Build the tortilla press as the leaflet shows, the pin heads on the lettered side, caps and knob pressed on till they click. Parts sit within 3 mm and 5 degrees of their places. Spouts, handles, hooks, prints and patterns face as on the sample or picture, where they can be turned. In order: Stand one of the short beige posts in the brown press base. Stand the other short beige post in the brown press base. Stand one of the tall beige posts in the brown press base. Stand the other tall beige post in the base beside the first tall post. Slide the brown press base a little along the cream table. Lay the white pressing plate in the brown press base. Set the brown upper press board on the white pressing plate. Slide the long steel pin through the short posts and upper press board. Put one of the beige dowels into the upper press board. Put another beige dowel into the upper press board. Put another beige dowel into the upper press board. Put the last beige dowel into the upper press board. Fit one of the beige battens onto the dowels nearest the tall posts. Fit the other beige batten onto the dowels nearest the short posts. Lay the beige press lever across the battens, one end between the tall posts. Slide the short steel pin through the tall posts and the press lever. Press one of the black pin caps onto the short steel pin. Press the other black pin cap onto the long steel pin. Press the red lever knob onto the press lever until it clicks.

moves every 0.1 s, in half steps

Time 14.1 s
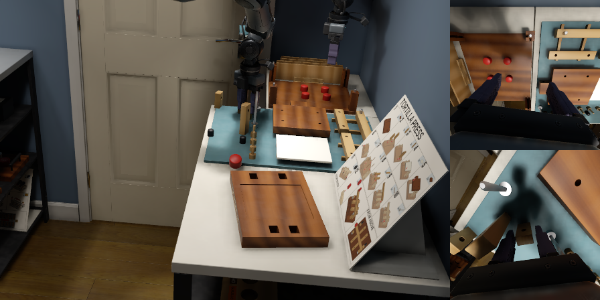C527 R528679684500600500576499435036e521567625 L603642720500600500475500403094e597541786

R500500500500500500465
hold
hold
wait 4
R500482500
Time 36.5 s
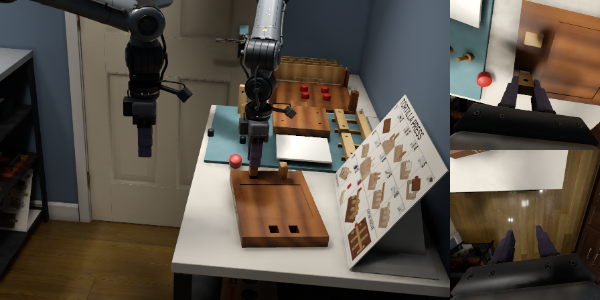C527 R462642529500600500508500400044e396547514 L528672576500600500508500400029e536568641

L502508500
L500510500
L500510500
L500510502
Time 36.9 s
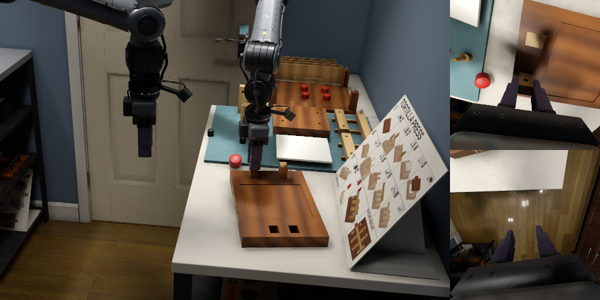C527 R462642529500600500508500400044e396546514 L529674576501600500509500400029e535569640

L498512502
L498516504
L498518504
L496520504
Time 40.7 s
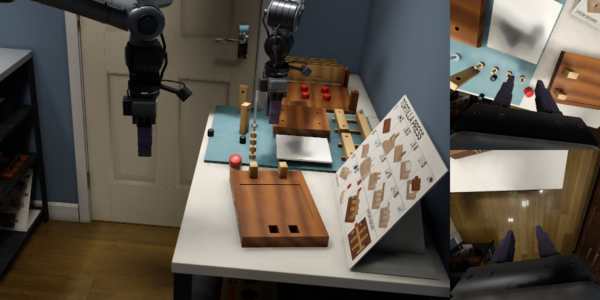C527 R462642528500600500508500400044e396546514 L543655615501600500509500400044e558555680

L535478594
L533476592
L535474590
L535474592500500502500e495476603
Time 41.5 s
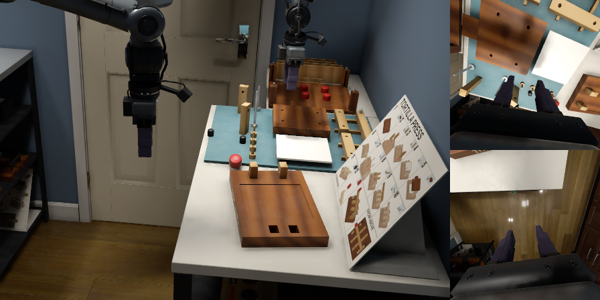C527 R462642529500600500508500400044e396546514 L558644656500600500509500400044e556548723

L515488541
L507494520
hold
hold
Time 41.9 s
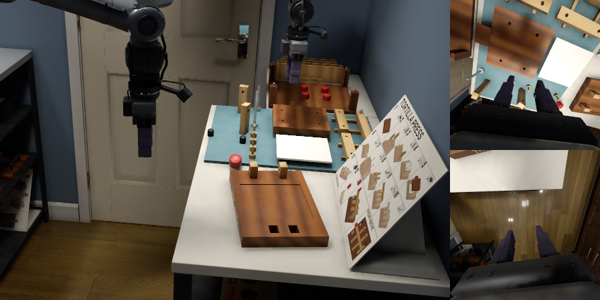C527 R462642529500600500508500400044e396546514 L560642662499600500509500400044e554548729

hold
hold
hold
B500500508
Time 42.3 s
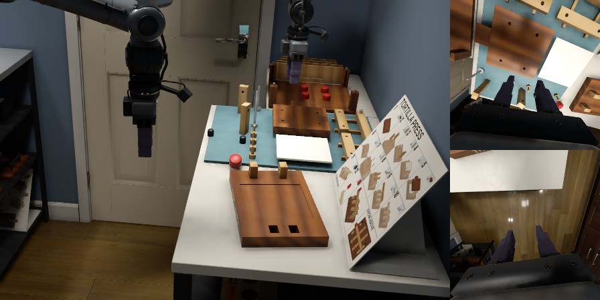C527 R462642529500600500508500400044e396546514 L560642662500600500510500400044e554548729

B500500523
B500500540
B500500553
B500500561
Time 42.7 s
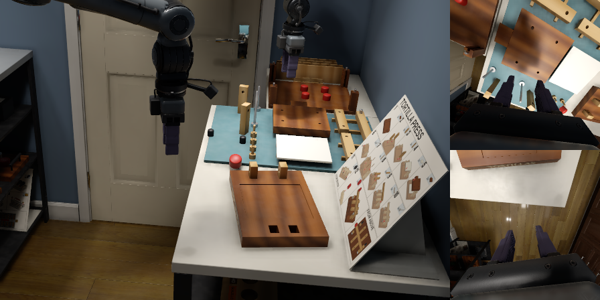C527 R479642534500600500522500402044e412546511 L558642679500600500523500403044e545548742

B500501565
B500501564
B500500558
B500500548
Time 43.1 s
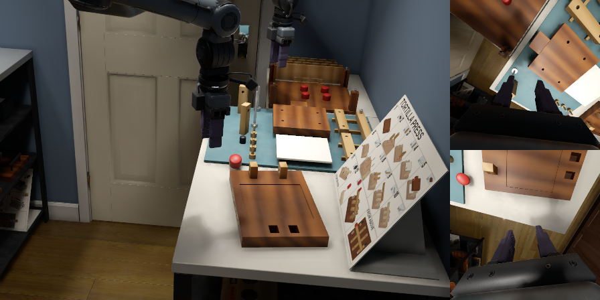C527 R501642545500600500540500408044e440546511 L552642703500600500541500409044e526548763

B500500533
B500500516
hold
hold
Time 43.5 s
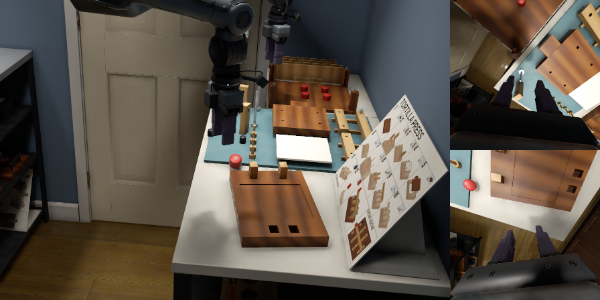C527 R506642549500600500544500410044e449546511 L549642708499600500545500411044e519548769

hold
hold
R503500516500504500500
R506500534500508500504
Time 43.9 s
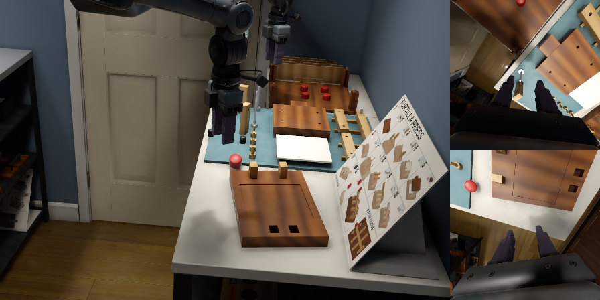C527 R506642551500600500542500409044e450546512 L549642708499600500545500410044e520548769

R510502561500514500500
R514502583500520500500
R517502595500524500500
R519504599500526500500e581502542
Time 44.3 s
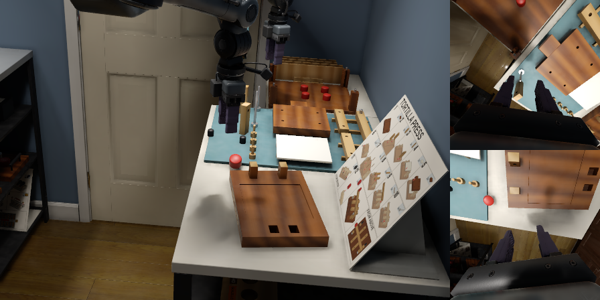C527 R509643569500600499527499404048e463547517 L549642708499600500545500411044e520548769

R517504601500526500500e582502548
R517502601502524500500e583488560
R517502599502524500500e579484566
R519502599500526500500e577492573
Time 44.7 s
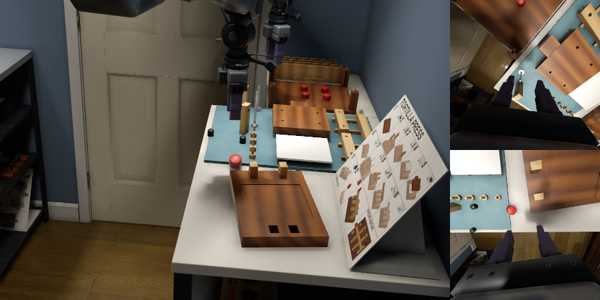C527 R513643589500600500510500401048e481545530 L549642708499600500545500410044e520548769

R515502599500526500500
R519502599502526500500
R517504599502524500500e558500584
R517502599500524500500e555484590
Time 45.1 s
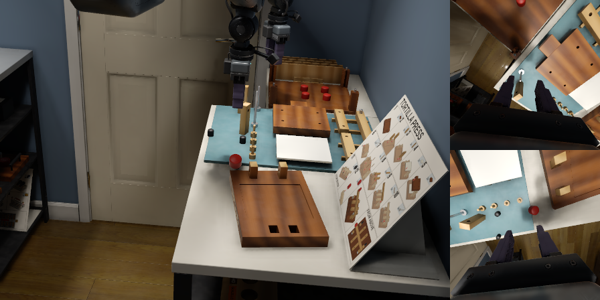C527 R517644614500600500489500401048e496546547 L549642708499600500545500410044e520548769

R517502599500526500500e549498591
R517502599500526500500e541510589
R519502599500524500500e535498596
R517504597500524500500e527492598
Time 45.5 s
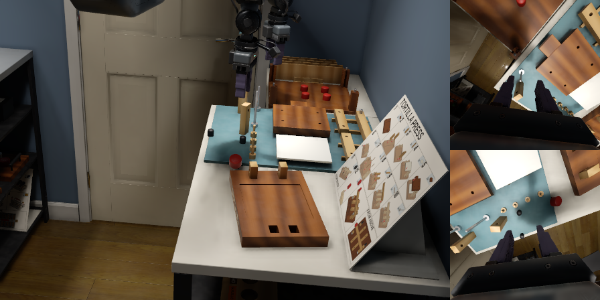C527 R521644636499600500470499405048e505546568 L549642708499600500545501410044e520548769

R519500599502524498500e521498593
R515506593500524500500
R513524573500518500500
R507542548500512500500
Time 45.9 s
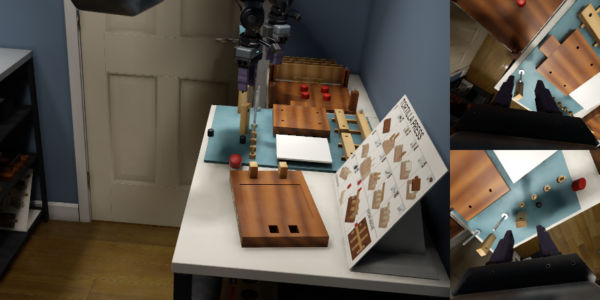C527 R524648654499600500455499411048e509548588 L549642708499600500545501411044e520547769

R504542522
R502534506
R500518500502500498500
hold
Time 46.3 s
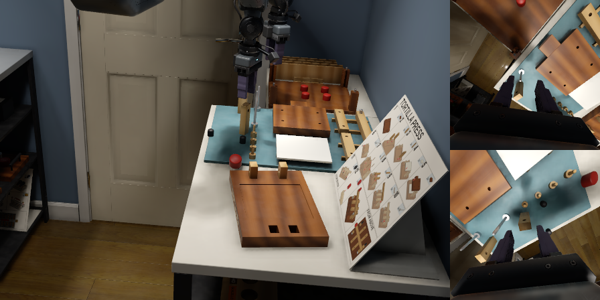C527 R525654656500600500453500411048e509553592 L549642708499600500545500410044e520547769

hold
hold
R502514500
R502528498500502500500
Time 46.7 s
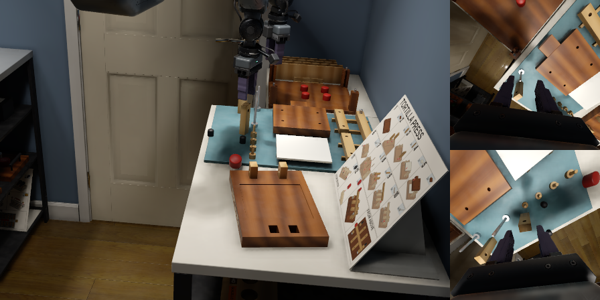C527 R525656655500600500453500412048e509554591 L549642708499600500545500411044e520547769

R500544498
R502552500
R502546500
R500532500
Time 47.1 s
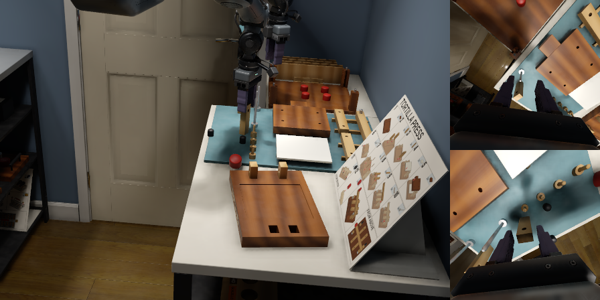C527 R525666655500600500453500412048e509561593 L549642708499600500545500411044e520547769

R500516500
hold
R500500500
R498500500500500500460
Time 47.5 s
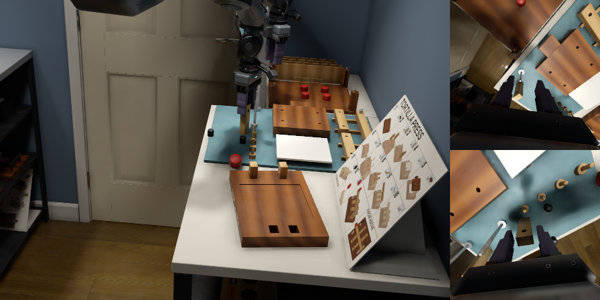C527 R525668655500600500453500412048e509562593 L549642708499600500545500410044e520547769

R500500500500500500460
R500500500500500500460
R500500500500500500460
R500500500500500500470
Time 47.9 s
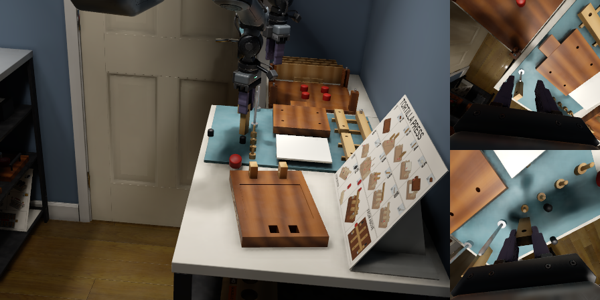C527 R525668655500600500453500412030e509562593 L549642708499600500545500410044e520547769

hold
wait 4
R500484500
R500466498
R503448490
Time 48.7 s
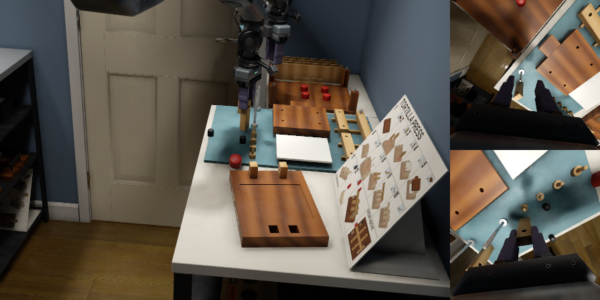C527 R525663655500600500453500412029e509560592 L549642708499600500545500411044e520547769

R504438476500498500500e504450472
R510448445500494500500
R516464419500490502500
R517474405500488502500
